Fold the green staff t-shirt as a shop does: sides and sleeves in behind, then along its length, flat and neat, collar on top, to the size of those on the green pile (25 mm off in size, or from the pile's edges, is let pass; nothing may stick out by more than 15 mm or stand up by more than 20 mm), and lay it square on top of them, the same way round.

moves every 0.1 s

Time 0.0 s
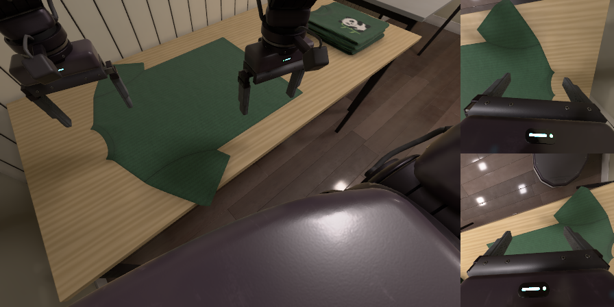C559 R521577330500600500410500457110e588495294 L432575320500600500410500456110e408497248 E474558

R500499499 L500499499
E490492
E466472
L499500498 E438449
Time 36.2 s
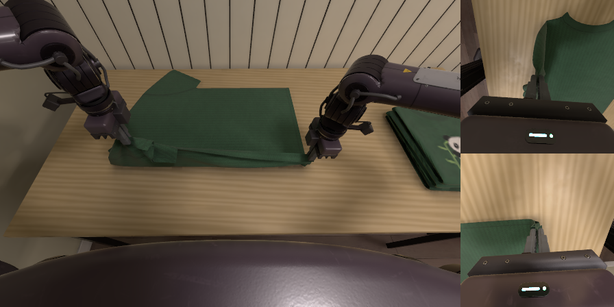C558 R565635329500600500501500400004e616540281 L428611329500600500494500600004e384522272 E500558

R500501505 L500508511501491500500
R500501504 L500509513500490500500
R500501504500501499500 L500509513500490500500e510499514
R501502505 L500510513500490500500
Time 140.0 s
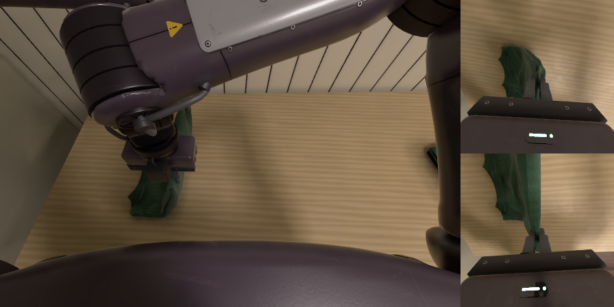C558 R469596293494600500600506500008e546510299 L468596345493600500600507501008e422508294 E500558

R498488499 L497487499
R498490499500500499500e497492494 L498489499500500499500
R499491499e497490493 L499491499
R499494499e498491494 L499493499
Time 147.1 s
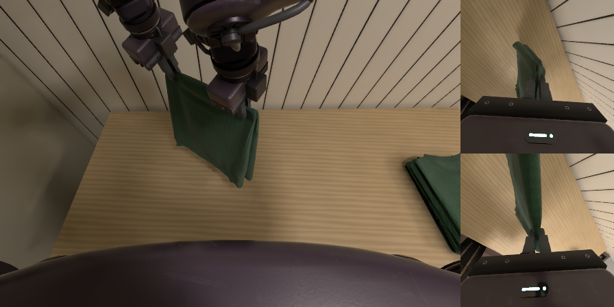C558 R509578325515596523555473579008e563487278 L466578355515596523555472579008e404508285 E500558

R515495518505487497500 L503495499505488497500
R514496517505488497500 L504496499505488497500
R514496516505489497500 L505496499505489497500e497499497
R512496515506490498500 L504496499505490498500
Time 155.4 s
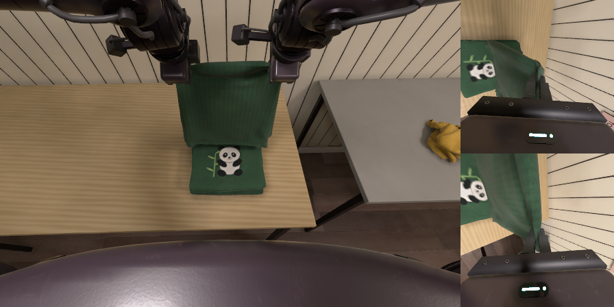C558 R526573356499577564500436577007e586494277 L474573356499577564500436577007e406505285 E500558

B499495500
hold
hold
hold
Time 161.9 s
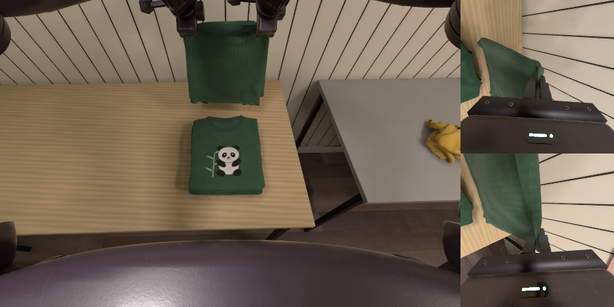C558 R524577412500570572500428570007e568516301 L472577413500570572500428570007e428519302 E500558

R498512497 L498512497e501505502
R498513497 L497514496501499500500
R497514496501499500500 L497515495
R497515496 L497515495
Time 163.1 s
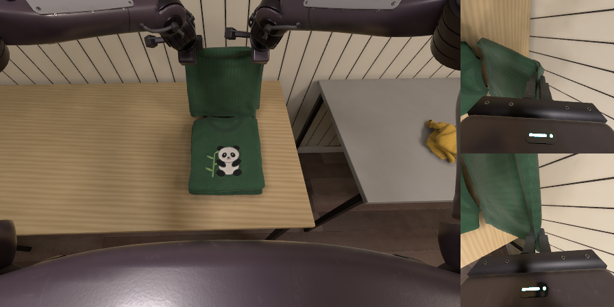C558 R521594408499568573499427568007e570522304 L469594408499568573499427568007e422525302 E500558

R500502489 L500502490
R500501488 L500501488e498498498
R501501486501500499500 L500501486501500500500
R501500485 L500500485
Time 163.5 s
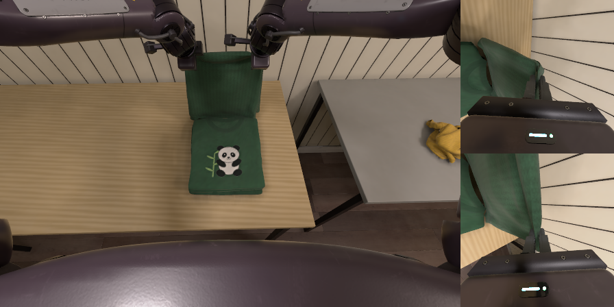C558 R521595403499568573499427568007e572521303 L469595403499567574499426567007e419523301 E500558

R501500484 L500500484
R500501484 L500500484
R500502483 L501501483
R501502484501500500500 L500502483501500500500
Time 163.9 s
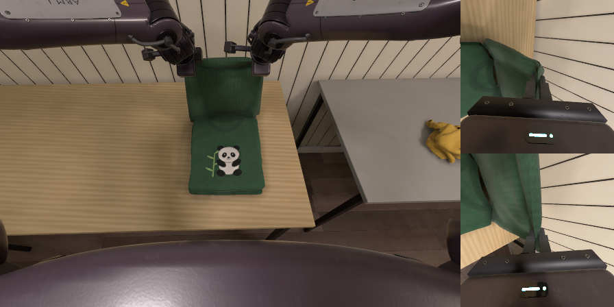C558 R521596397499568574499426568007e576519301 L469596396499567574499426567007e416522299 E500558

R501502484 L500502484
R501502484 L500502485
R500503485501500500500 L501503485501499500500e499499499
R500505486 L501505485e499500499
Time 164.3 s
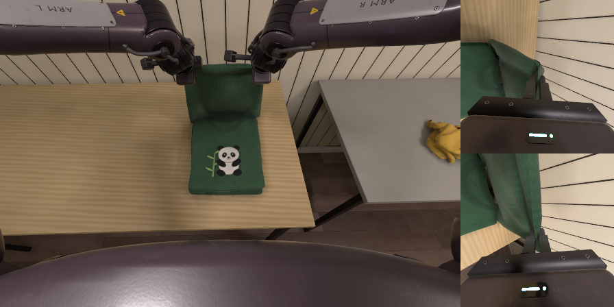C558 R521598391499567574499426567007e578519300 L470598390499566575499425566007e413522298 E500558

R501508485501500500500 L500508486501500500500e498502500
R501510485 L500510486
R501511485501500500500 L500511485502500500500
R500512485502500500500 L500512485
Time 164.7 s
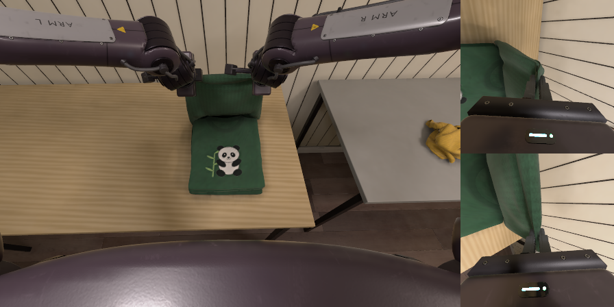C558 R522603385499566575499425566007e580519300 L469603384499565576499424565007e411523298 E500558

R500512485 L501512485
R501513485501500500500 L501512485502500499500
R501513486502500500500 L500513485
R500513486 L500513486501500500500
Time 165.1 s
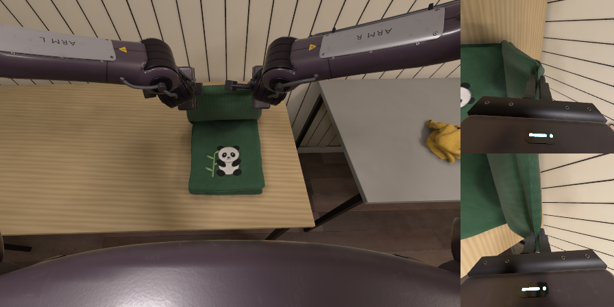C558 R522609379499564577499423564007e581522301 L470609378500564577498423564007e409525298 E500558

R500512486501500500500e503511503 L500512487
R501511487501500500500e507515503 L501511487502500500500
R501511487502500500500e505514503 L501511486
R501511486 L501511485
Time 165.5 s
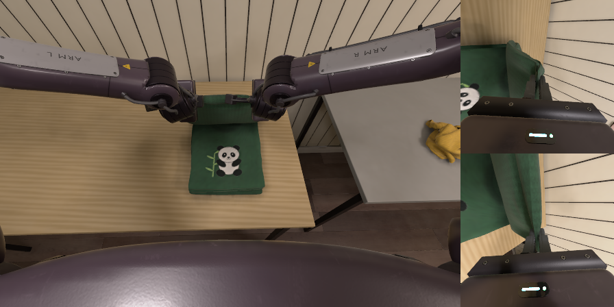C558 R522614373499563578499422563007e583526301 L470614373500562578499422562007e408528298 E500558

R501512485501500500500 L500512485501500500500e496514502
R500512484501500500500 L500512485502499500500e495517502
R500512485502500500500 L500512485e498512502
R500511486 L500510487502500500500
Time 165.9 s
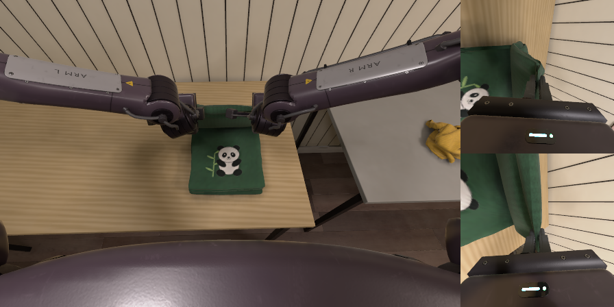C558 R522620367499561579499421561007e584529302 L470620367499561579498421561007e407533299 E500558

R500510488501500500500 L501510487
R500508489501500500500 L501508489
R501505492 L501505492501500500500
R501503495 L500503494
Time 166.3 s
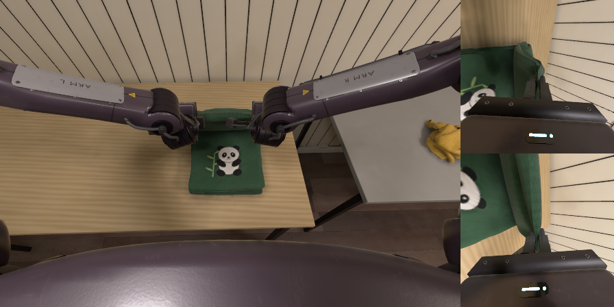C558 R522623364499560580499420560007e583531303 L470623363499560580498420560007e407535299 E500558

hold
R500500498 L500500498
R500499498
hold
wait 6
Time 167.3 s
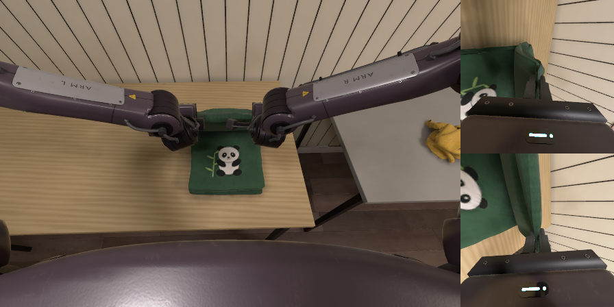C558 R522624363499561580499420561007e583532303 L470624363499560580498420560007e407535299 E500558

R500500498501500500500 L500500498
R500501496502500500500 L500502496501500501500
R500503493 L500504494
R500505491 L501505492
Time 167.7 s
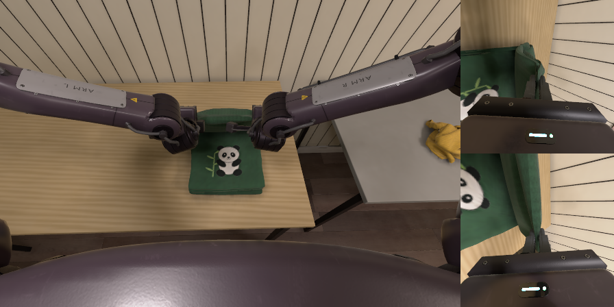C558 R522625362499559580499420559007e583532304 L470625361499559580499419559007e407536300 E500558

R500507490 L501507490
R500509489501500500500 L501509488
R500510487 L500509487501500500500e504504503
R500510485501500500500 L500510486e505504504
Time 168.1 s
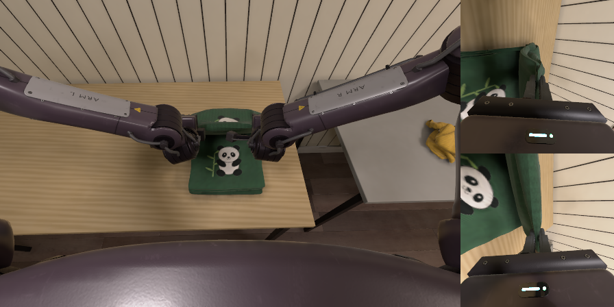C558 R522629357499559581499419559007e582535304 L470629357499559581499419559007e408538300 E500558

R500511485 L501511485
R500512485501500500500 L501511485501500500500
R500511485 L500512485
R500511485501500500500 L501511486501500500500
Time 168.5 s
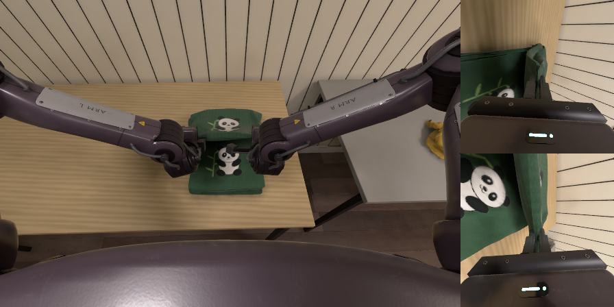C558 R522635351499558581499419558007e581540306 L470635351499558581499419558007e409541301 E500558

R501510486 L501510486
R501510487501500500500 L500509487501500500500
R500509488 L501509487
R500509487501500500500 L501509488501500500500
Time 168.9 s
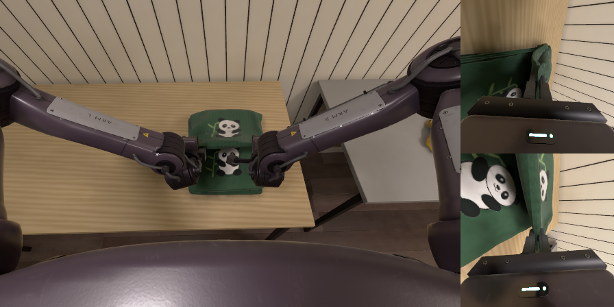C558 R522639346499557582499418557007e580544306 L470639345499558582499418558007e410545302 E500558

R500509488 L500509488
R500509488501500500500 L501510487501500500500
R500509488 L501509488502500500500
R500510487501500500500 L500509488
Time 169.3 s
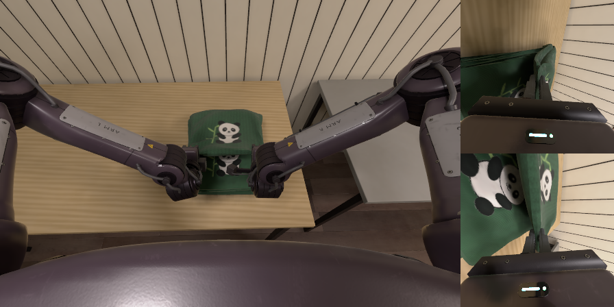C558 R522644341499556583499417556007e579549307 L470644341499556583500417556007e413548304 E500558

R500509488 L501509488
R500508488501500500500 L501509488501500500500
R500508488502500500500 L501508489
R500508488 L500508489501500500500
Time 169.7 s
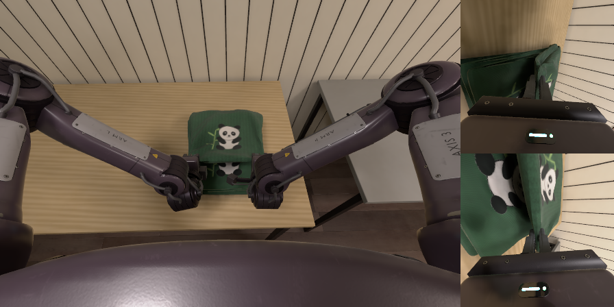C558 R522648336499555584499416555007e578554307 L471648336499555583500417555007e416551305 E500558

R500507489 L500506489
R501506490 L501506490501500500500
R501505490501500500500 L501506490
R500505489 L500505490501500500500
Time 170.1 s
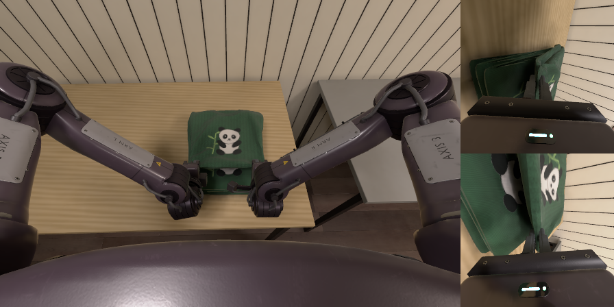C558 R523651332499554584499416554007e577558307 L471651332499554584500416554007e418554306 E500558

R500505489501500500500 L500504489
R500505490 L501505489
R500504490 L500505490501500500500
R500504490501500500500 L500504491
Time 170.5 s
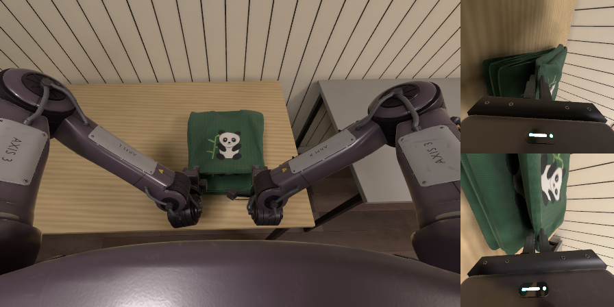C558 R523654328499554584499416554007e577562306 L471654328499554584500416554007e420556306 E500558

R500503492 L500504491
R500503493 L500503492
R500502494 L500501495
L501501496501500500500
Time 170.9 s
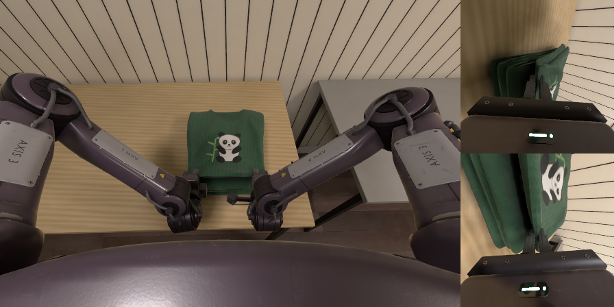C558 R523655326499553585499415553007e577565306 L471655326499553585500415553007e421558306 E500558

R500500497
hold
L500499499
hold
hold
R500499499
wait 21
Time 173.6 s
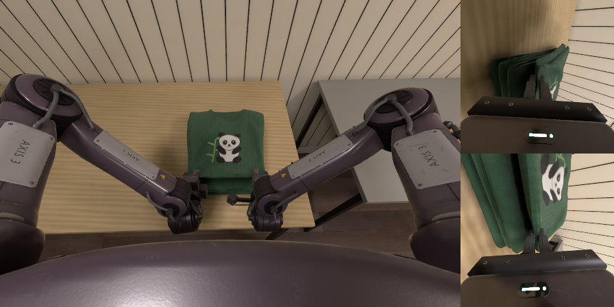C558 R523655326499553585499415553007e577565306 L471655325499553585500415553007e421559306 E500558

hold
hold
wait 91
R500499498
R500499497501500500500 L500500498
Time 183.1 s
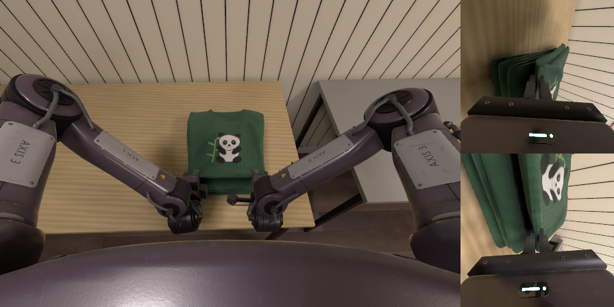C558 R523655326499553585499415553007e577565306 L471655325499553585500415553007e421559306 E500558

R500500496 L500500496
R500500496 L500500495
R500500495 L500500494
R500500494 L500500494501499500500
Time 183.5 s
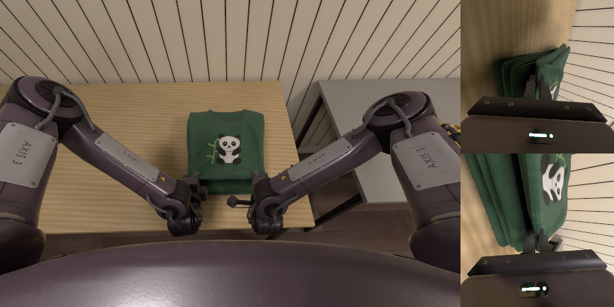C558 R523656324499552585499415552007e577567305 L471656324499553585500415553007e421560306 E500558

R500501494501500500500 L500500494
R500501494 L500501494
R500501494 L500501494
R501500494 L501501494501500500500
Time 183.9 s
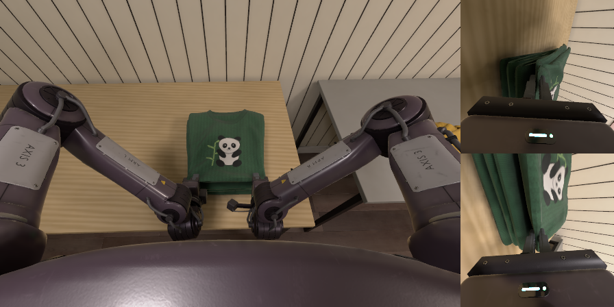C558 R523656322499552585499415552007e577569305 L471656321498552585499415552007e421562306 E500558

R501500494 L501500494
R500500495501500500500 L500500495
R500500496
L500500497
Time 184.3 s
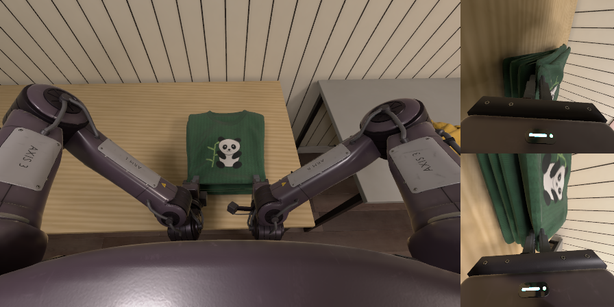C558 R523657321499551586499414551007e577570305 L471656320498552585499414552007e421563306 E500558

L500500498
hold
hold
hold
R500500498500500500507 L500499499501500499507
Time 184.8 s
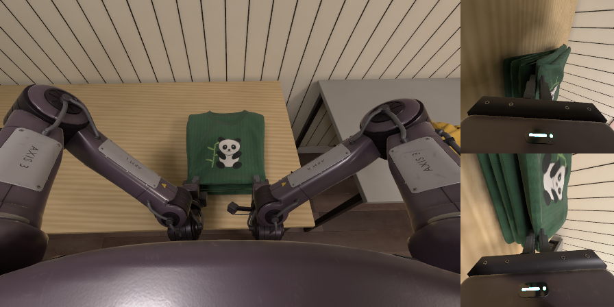C558 R523657321499551586499414551007e577570305 L471657320498552586499414552007e422563306 E500558

R500500498499499500513 L500499499501500499513
hold
R499499499501500500521 L500500499500500500517
L500502498
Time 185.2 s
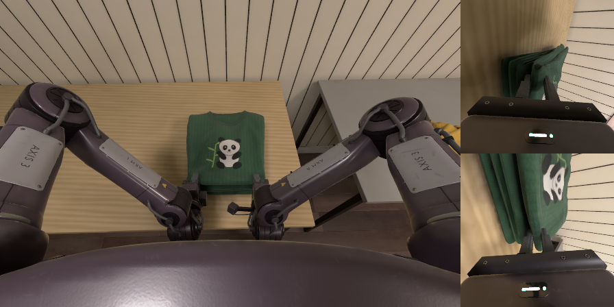C558 R523657321498551586499414551022e576570305 L471656321499550586499414550027e422563307 E500558

R500498500 L500502498
R500499499 L500500499
R500498499 L500499499
R500497500 L500498499
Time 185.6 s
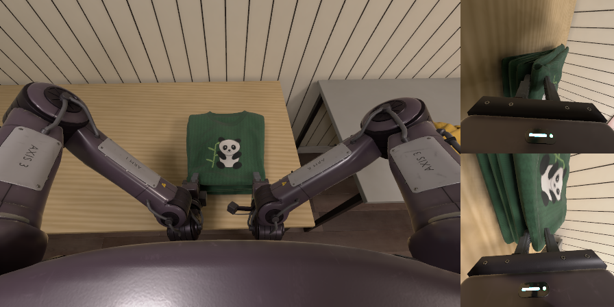C558 R523656321498551586499414551028e577570305 L471656320499551586499414551028e422563306 E500558

R500496500 L500497500
L500497500
R500498499 L500497499
R500498498
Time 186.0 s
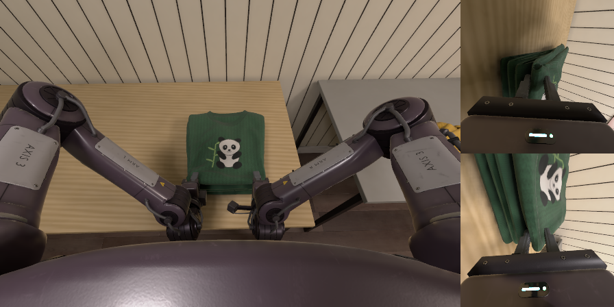C558 R523655321498551586499414551028e578569305 L471655320499551586499414551028e421562306 E500558

R500498497 L501499497
R500499495 L501499495
R500500494 L500499494
R500500493 L500500494e499505499
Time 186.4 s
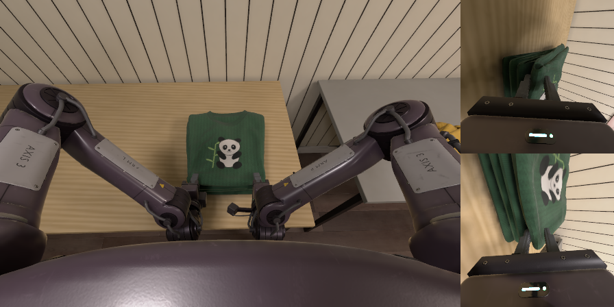C558 R523655319498551586499414551028e579570304 L471655319499551586499414551028e421563306 E500558

R500499493 L500500493
R500499493 L500499492
R500499492 L500499492
R500499490499500500500 L500499491e497507497
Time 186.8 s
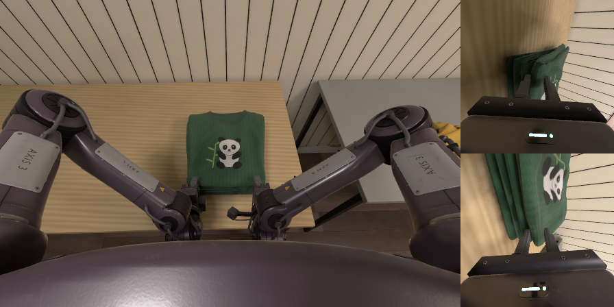C558 R523655316498552586499414552028e580572303 L471655316499551586499414551028e420565305 E500558

R500498489 L500499489e496508496
R500498489 L500498488499500500500e495507497
R500499488499500500500 L500498488
R500498488 L500498488
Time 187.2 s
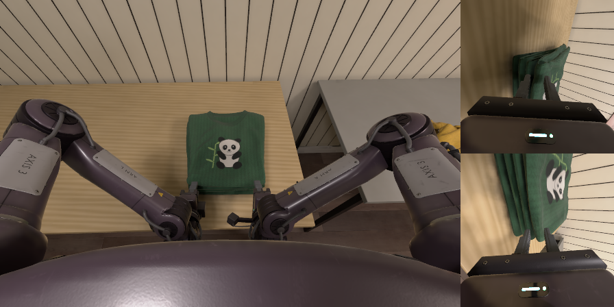C558 R523654311498553585499415553028e582575301 L471654311499552585499415552028e418569303 E500558

R500498488 L500498488499500500500
R500498489499500500500 L500498489
R500498490 L500498490
R500499491 L500499491499500500500
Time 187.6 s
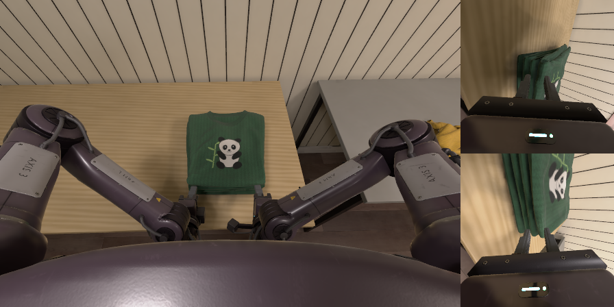C558 R523654307498554584499416554028e584578299 L471654307499553585499415553028e416571302 E500558

R500499492 L501499492
R500499494 L501499494
R500499496499500500500 L500499496
R500499497
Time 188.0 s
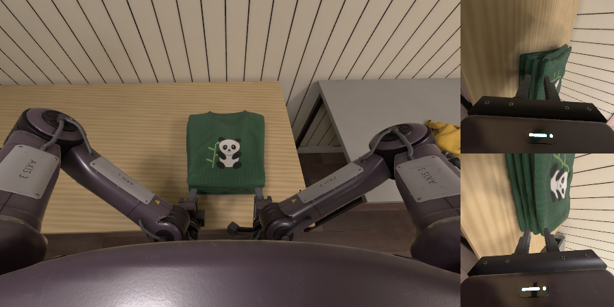C558 R523653305499555584499416555028e585579298 L471653305499554584499416554028e416572302 E500558

hold
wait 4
R499500500
hold
hold
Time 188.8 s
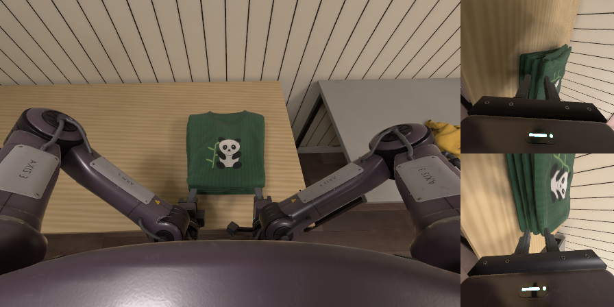C558 R522654305499555584499416555028e585579298 L471653305499554584499416554028e416572302 E500558

hold
R501496500499501501500 L500496500499500500500
R501492501497501502500 L500493501497501500500e487494496
R502489503495502504500e517486498 L499489503494501500500e478492491
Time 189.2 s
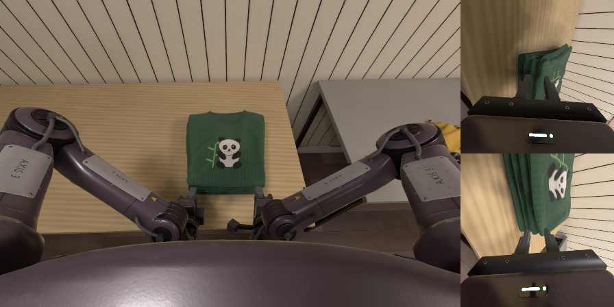C558 R523651306498558582502418558028e587578298 L471651305500557582499418557028e413571301 E500558

R503485504493503506500 L498485505492501500500e470487488
R504482506491504508500 L497482507491502500500e466485483
R504481507489505508500 L498481508490503500500e461489475
R503481507489505509500 L500482508489503500500e456499464
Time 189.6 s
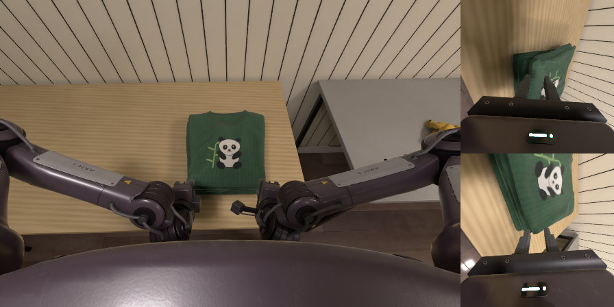C558 R524644309497569572515429568028e601573291 L470644309502569573501427569028e398566292 E500558

R503484507491504509504 L501484508491503499504e459513452
R501488507494503507500e527517460 L501488507494503499500e470522455
R502492506496503504500e516519466 L498493507496502500500e482522463
R500493506497502504500e508520471 L500493507497502500500e492524470
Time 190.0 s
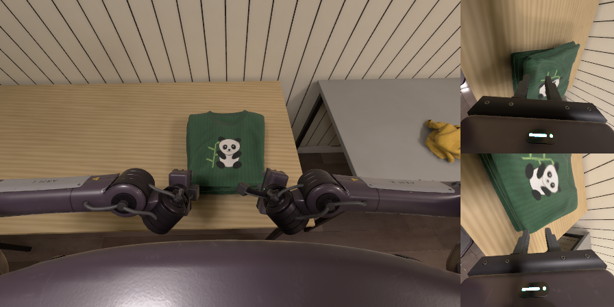C558 R525639312493575566525437574032e614580274 L469640313504575565504434575032e384575273 E500558

R499494507497502504500e503525470 L503493507498503500500e500531472
R502494507497502504504e499531466 L499494508497502500505e504535471
R501492508497502504500e490537466 L497494509497502500500e510534478
R504493509496503505500e480542464 L496494509497502500500e515532485
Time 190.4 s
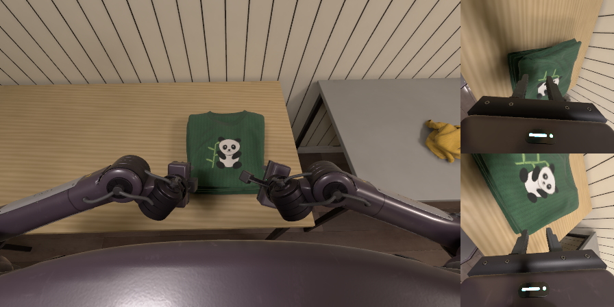C558 R525637316490578562531443577036e612593259 L469637316507579561507438578037e385589261 E500558

R505494511496503505500e470545467 L495495510497501500500e516525493
R506494511496504504500e460544473 L496495510497502500500e514516503
R507497508497504503500e467529486 L497496508497502500500e511509506
Re492505505 Le506504504
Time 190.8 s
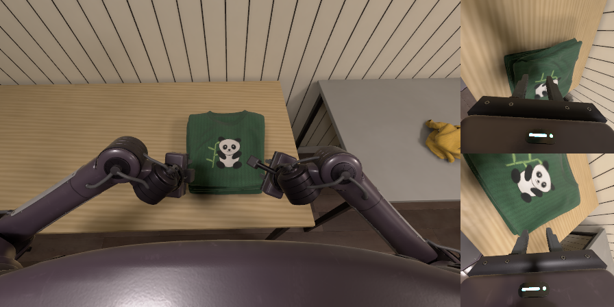C558 R528636319488581557538450578036e599610248 L467636320509582557509442581037e391596260 E500558

R502499500500501500500e510488520
Re515481524
Re515479523
Re514478522
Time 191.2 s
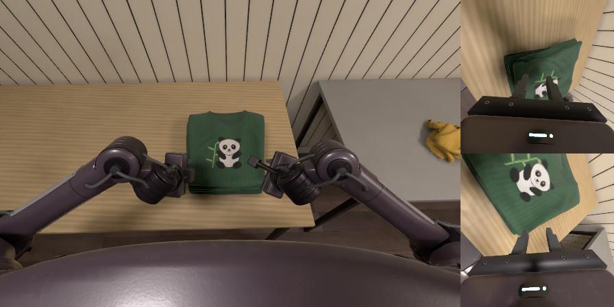C558 R528636319488581558538450578036e604603256 L467636320509582557509442581037e390596260 E500558

Re512478521
Re511478520
Re510477519
Re508477519
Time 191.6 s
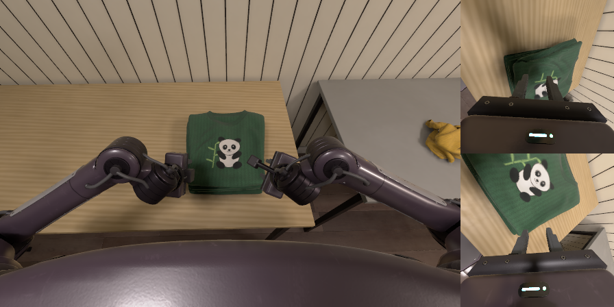C558 R528636319488581558538450578036e610593265 L467636320509582557509442581037e390596260 E500558

Re506478518
Re505479516
Re504478516
Re503478516
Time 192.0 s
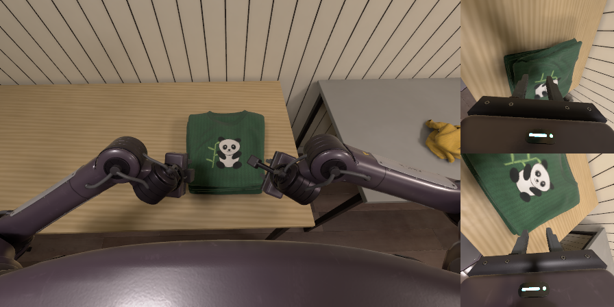C558 R528636319488581558538450578036e612583272 L467636320509582557509442581037e390596260 E500558

R500499499499500500505e503479515 L500499499500500500504
R503497507496502504500e506476508 L498496507497503500500e500491512
R507493518492506509509e511478499 L495492517494506500509e496481524
R509491524490508512500e512483493 L494491523492507500500e493477524
